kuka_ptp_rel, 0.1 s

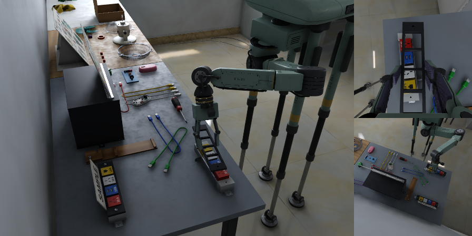R joints -76 106 84 121 94 98 -116, 652 185 879, 12 38 -92, 95 -33 -1, 55. Torso joints 590. Base. Camera 1229 904 1632, -43 -70 -57, -85 53 0

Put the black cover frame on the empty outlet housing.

PTP_REL {A1 -0.34, A2 -0.56, A3 1.48, A4 0.51, A5 1.32, A6 -0.32, A7 -2.09}
GRIP(50.6)
